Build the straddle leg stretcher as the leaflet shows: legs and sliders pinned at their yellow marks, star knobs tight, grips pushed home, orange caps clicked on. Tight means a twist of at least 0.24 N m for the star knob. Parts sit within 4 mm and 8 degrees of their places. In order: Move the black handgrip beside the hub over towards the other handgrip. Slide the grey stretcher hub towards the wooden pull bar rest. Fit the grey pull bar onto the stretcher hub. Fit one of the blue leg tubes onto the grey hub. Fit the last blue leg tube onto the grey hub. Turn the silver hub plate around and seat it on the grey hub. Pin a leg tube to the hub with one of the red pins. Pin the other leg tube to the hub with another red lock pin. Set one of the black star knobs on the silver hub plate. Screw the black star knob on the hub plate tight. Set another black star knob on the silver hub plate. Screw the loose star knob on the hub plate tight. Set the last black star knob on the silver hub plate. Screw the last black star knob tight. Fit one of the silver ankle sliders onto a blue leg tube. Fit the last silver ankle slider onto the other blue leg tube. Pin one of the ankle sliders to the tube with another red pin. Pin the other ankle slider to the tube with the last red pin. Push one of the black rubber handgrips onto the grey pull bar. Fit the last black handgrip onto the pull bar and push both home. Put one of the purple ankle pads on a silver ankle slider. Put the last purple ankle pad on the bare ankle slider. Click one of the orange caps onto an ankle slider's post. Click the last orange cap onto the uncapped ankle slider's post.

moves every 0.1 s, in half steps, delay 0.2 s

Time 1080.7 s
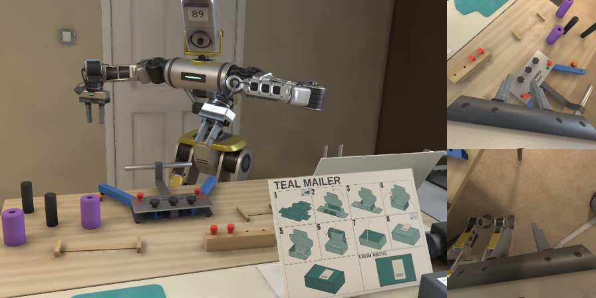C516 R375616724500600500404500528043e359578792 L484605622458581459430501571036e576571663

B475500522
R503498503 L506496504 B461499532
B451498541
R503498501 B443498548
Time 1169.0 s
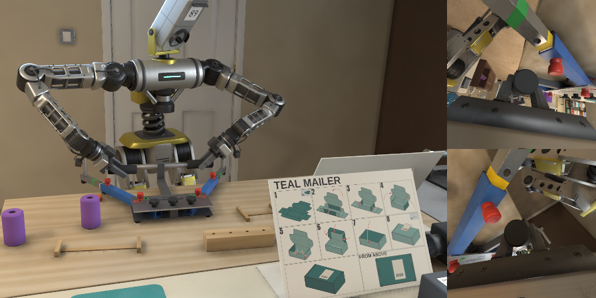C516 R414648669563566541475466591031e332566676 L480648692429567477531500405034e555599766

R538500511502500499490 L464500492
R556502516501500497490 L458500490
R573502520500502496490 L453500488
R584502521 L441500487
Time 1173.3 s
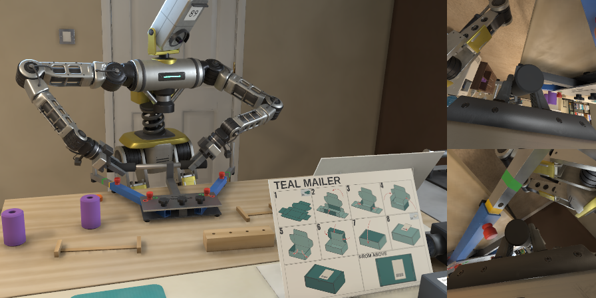C516 R412648676565563542476465591030e331563678 L471648689431569479529500404033e552601757

R510498502
R512502501
R512504501
R512502503500500500506
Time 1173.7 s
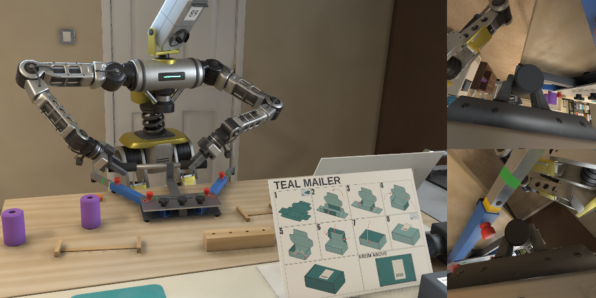C516 R413648676565563542476465591030e331564677 L471648689431569479529500404033e552601757

R518498505
R525498506
R520500506500500500506
R510500502500500500506
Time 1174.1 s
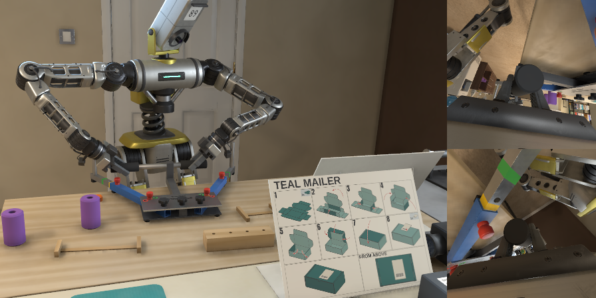C516 R417648677565563541477465591031e332565676 L471648689431569479529500404033e552601757

R503500501500500500506
hold
R500500500500500500506
hold
hold
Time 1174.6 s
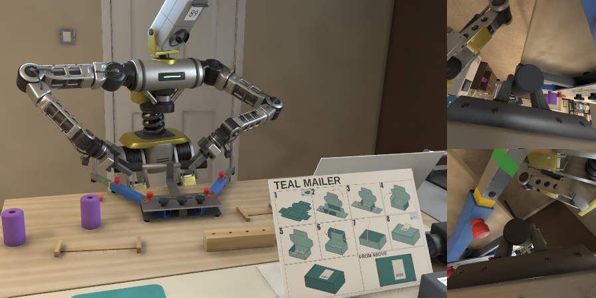C516 R418648677565563541477465591033e332566676 L471648689431569479529500404033e552601757

R505500502500500500490
R512500503
R524500504
R532500507
R539498509
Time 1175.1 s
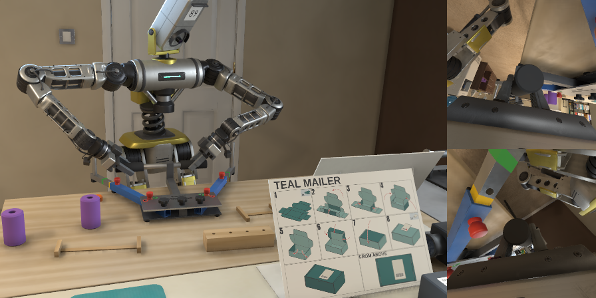C516 R420649678565563541477465591033e332568675 L471648689431569479529500404033e552601757

R540500510
R542500510
R542500510
R540500510
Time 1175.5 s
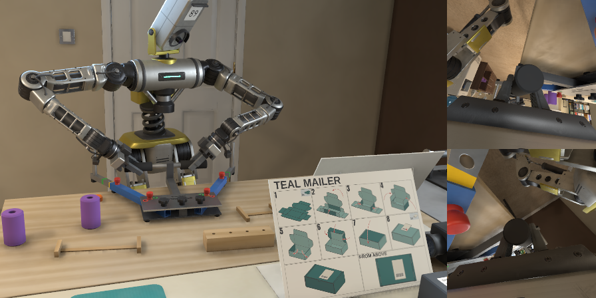C516 R428649680565563541477465591033e334572673 L471648689431569479529500404033e552601757

R537500509
R527500507 L497502497
R515500504 L492502497
R513498505
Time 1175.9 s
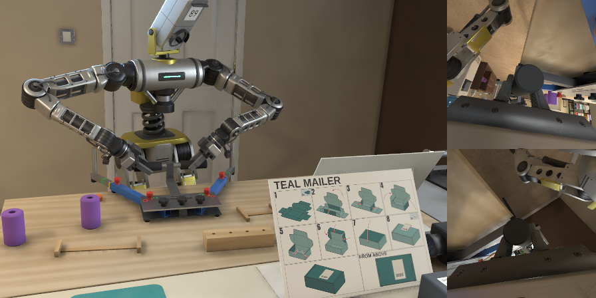C516 R436649682565564541477465591033e338579669 L471648689431569479529500404033e552601757

hold
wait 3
R512500503 L492500497
L488500497
R510500502 L485502496
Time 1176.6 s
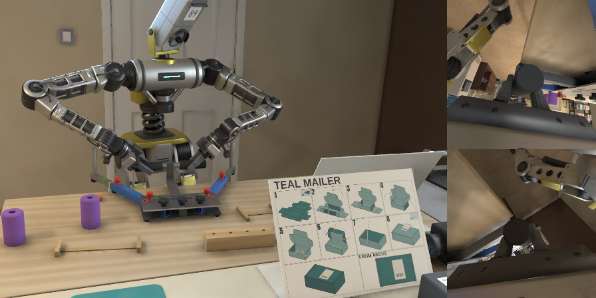C516 R436649682565564541477465591033e338579669 L470648689431569479529500404033e552601757

L485502496
L489502496
hold
hold
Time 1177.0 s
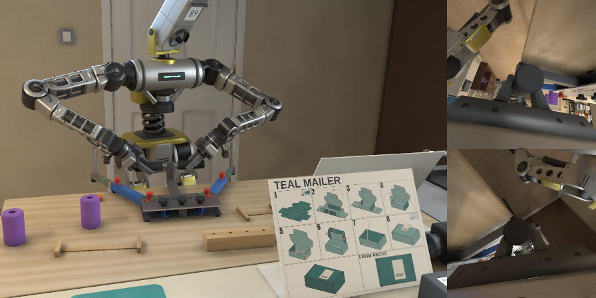C516 R436649682565564541477465591033e338579669 L468648689431569479529500404033e552602755

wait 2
R507500501 L494502496
R503500501501500497517 L497502497501498502517
L497502499
hold
L500498500
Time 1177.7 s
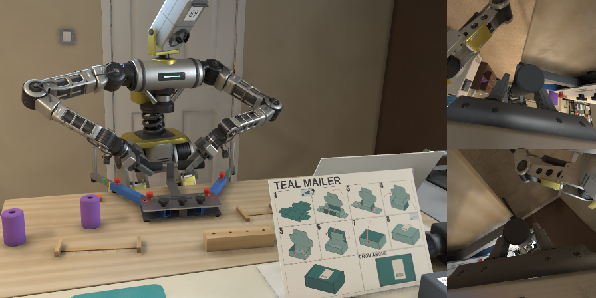C516 R436649682566563541477465591050e338579669 L468649688431569479529500404050e551602755

R497496499 L502496499
R493484494 L509484500
R488470492 L513468505
R485464491 L516462506
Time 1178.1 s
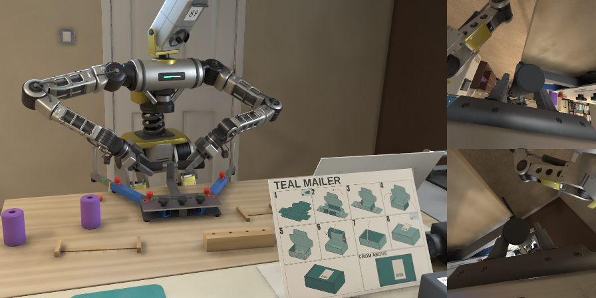C516 R436647682566563541477465591050e337578670 L469647688431569479529500404050e552601756

R485464491 L515464504
R490478493 L510478502
L503492501
hold
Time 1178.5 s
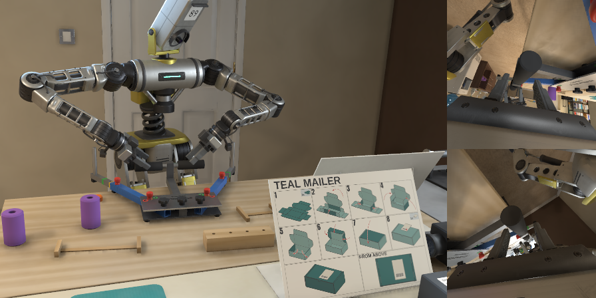C516 R433640680566563541477465591050e335572672 L472640689431569479529500404050e554598758

hold
R494490492 L507486506498506495500
R486478480 L517470514495512489500
R469472452 L541452532491524480500
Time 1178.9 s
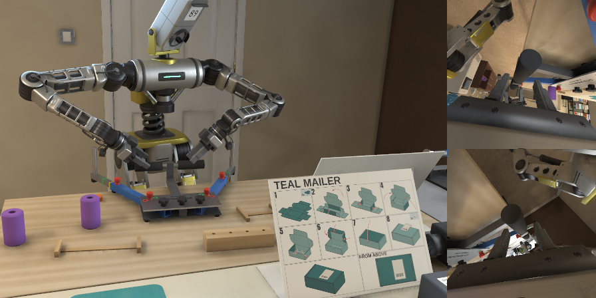C516 R432640679566563541477465591050e334571672 L472639690431570480528499404050e554597758

R452472428 L563442552488536475500
R440476411 L581442566489544472500
R437482406498498501504 L589446574491548471500
R435488400486494504500 L592450577492552473500e519440557
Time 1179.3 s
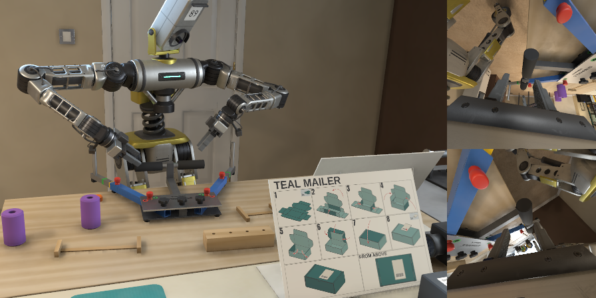C516 R423634665566563541477465591050e332566675 L484627700441580489503489401050e559587764

R434492398473488508509 L596452579495554474500e515446561
R431496397459480512500 L598456580496554477500
R430498396450474516506 L599460582500554480500
R428500395447472520500 L602464583502556481500
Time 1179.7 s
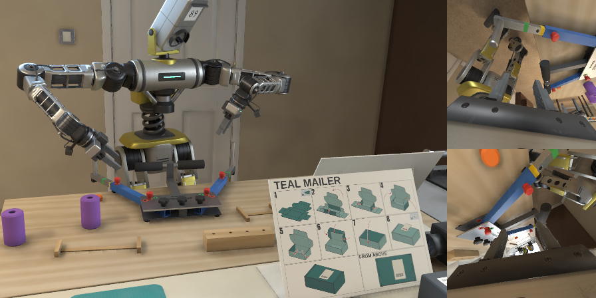C516 R409631643559573534470481593060e332565675 L504617717456590504464486408050e562576778

R427502393449470523507 L602468583505556482500
R426502391450468525500 L598478580507554486500
R428500390453466526506 L591490575508550490500
R428500390454466530500 L566506553507538492500
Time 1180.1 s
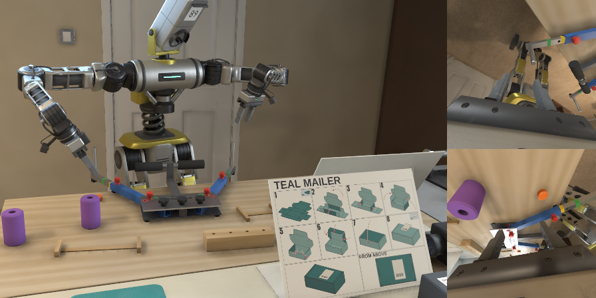C516 R393631620542590515450509586073e334568673 L526610735472594520429495430050e561571791

R426502391455466532500 L538518531506524495500
R426500391458464533500e522520472 L517516514504512498500
R426498391461464535500e527514468 L504506505502504499500
R427498388462464537500e532516468
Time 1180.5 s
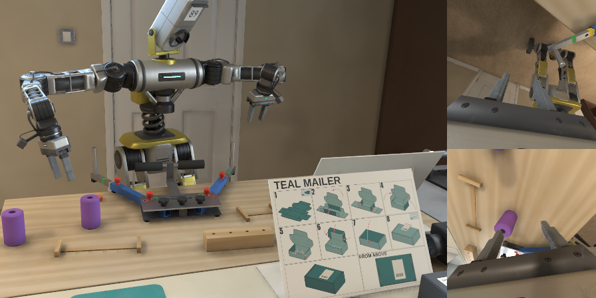C516 R377631597521598492427521565079e338573667 L535612743480594529417499445050e560571797

R427498388464464541500e535520466 L500500500
R430500396468466541500e538520467
R437496406472468539500e539520469
R454496429479476531500e531512477
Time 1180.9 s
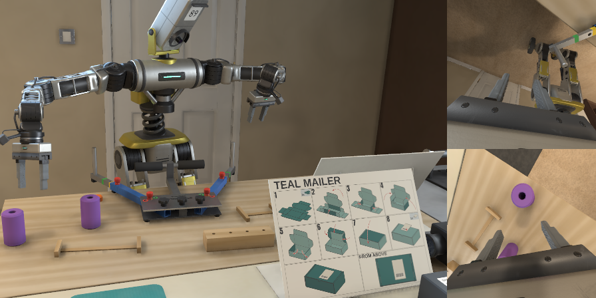C516 R362630574499596471409511539079e346577660 L535612743481594529416500445050e560571797

R472500453485486520500
R487498475492492510500
R496500491
hold
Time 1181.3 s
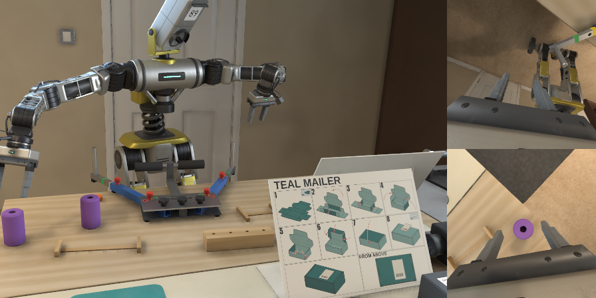C516 R355630563489591460404500527079e350578657 L535612743481594529416500445050e560571797

hold
hold
hold
R500508500
R503518501
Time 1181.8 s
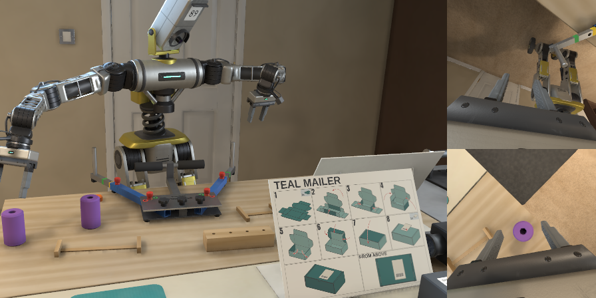C516 R355630563489591460404500526079e351579656 L535612743481594529416500445050e560571797

R504534500
R504546500
R503558501
R503562501
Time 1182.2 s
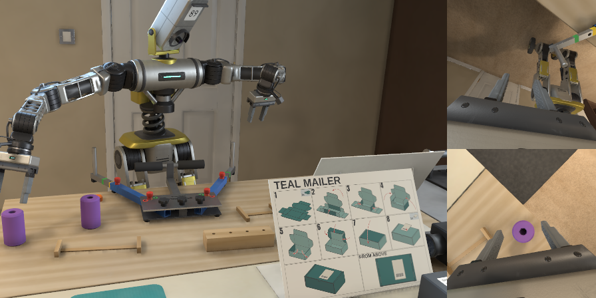C516 R355636563489591460404500526079e352581656 L535612743481594529416500445050e560571797

R500558500
R500552500
R500538500
R502524499
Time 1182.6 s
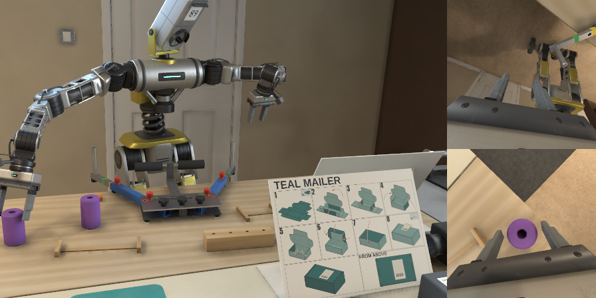C516 R355649563489591460404500527079e354585656 L535612743481594529416500445050e560571797

R498510501
hold
R500500500
R500500500498500501475
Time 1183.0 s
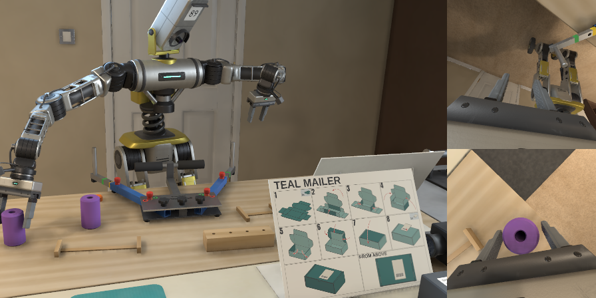C516 R355652563489591460404500526079e355587655 L535612743481594529416500445050e560571797

hold
hold
hold
hold
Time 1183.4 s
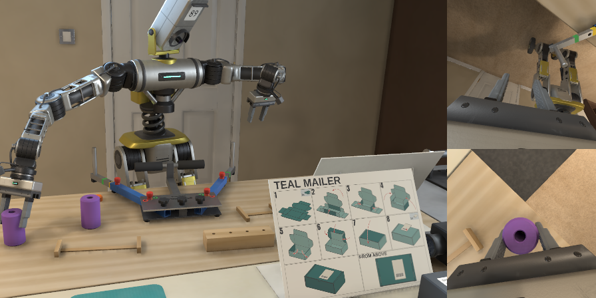C516 R355652563488590459404499526056e355587656 L535612743481594529416500445050e560571797

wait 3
R500500500500500500497
R500500500500500500496
R500500500500500500509
R500500500500500500497
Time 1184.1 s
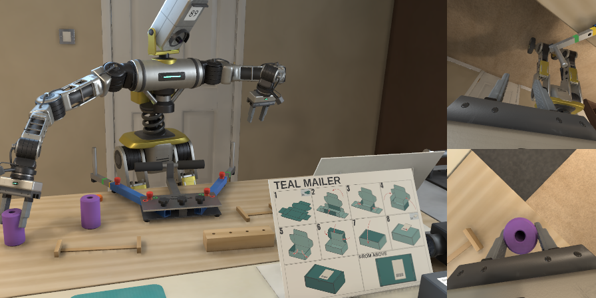C516 R355652563488590459404500526052e355587656 L535612743481594529416500445050e560571797

hold
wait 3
R502490499
R502476499
R500452500502498499500
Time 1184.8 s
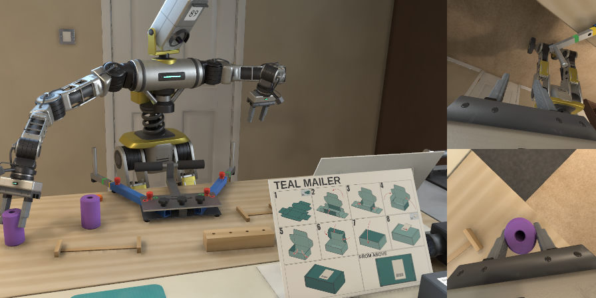C516 R355652563488590459404499526050e355587656 L535612743481594529416500445050e560571797

R505432506503494501500
R529416529505484502500
R550412552511474504500
R567422570512468503500
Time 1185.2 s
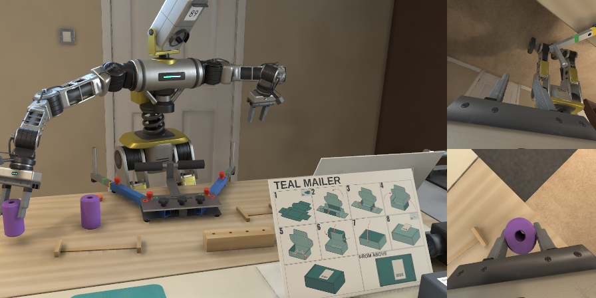C516 R356643563489591460403499524050e352583657 L535612743481594529416500445050e560571797

R579438582512466503500
R585450589512466503500
R587456590512466501500
R590462591512464501500
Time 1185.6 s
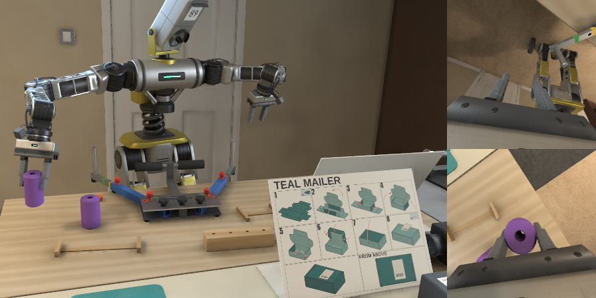C516 R369626578495593465400495503050e343575663 L535612743481594529416500445050e560571797

R591468593510464502500
R592470595509466500500
R592472595511466499500
R592474595510464498500
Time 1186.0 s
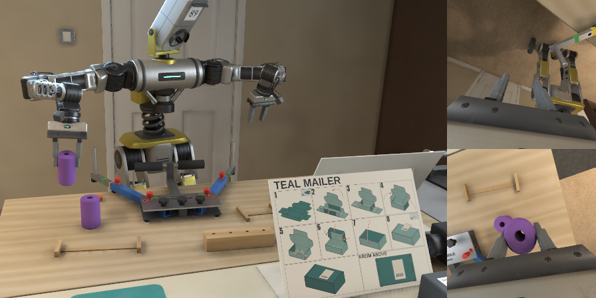C516 R390617600502596471404494473050e339571667 L535612743481594529416500445050e560571797

R592478596508464498500e516504482
R592480596508464498500e527504472
R594480596507464497500
R594482596505464498500
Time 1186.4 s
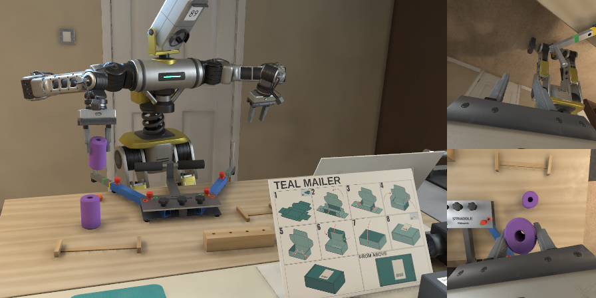C516 R409611621508597478414496449050e342572663 L535612743481594529416500445050e560571797

R595484597505464498500
R595484597505464496500
R594484596504464494500
R594486596504466494500
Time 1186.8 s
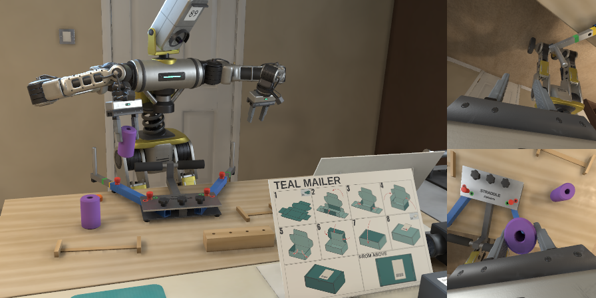C516 R429607641515598484430499428050e355576654 L535612743481594529416500445050e560571797

R592488595504466494500
R592490595504464494500e609490464
R592492596502464495500e611480469
R592492596501466493500e621486480
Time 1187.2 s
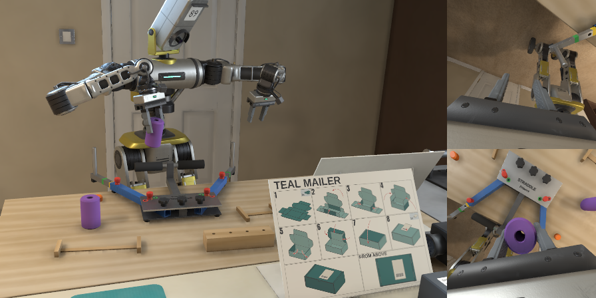C516 R449604662522597491451503413050e377578644 L535612743481594529416500445050e560571797

R592492596500466491500
R592496595500464491500
R592498595499464489500
R592500596499466489500
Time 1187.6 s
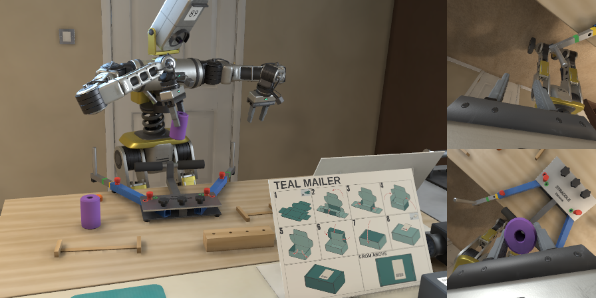C516 R466603681527596497473505404050e397576642 L535612743481594529416500445050e560571797

R592502596498466490500
R592508595497466488500
R591514593497466488500
R583530585497468488500
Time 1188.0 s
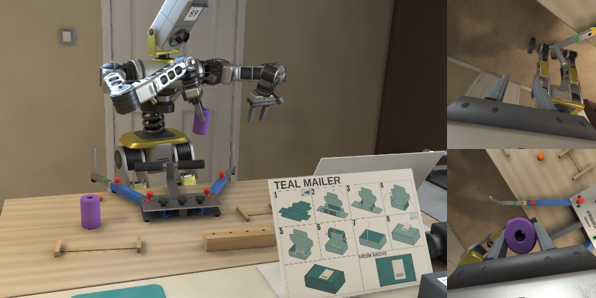C516 R488603704534594504502504400050e429576650 L535612743481594529416500445050e560571797

R572542571497472488500
R543540542498482490500
R515530513
R502518499
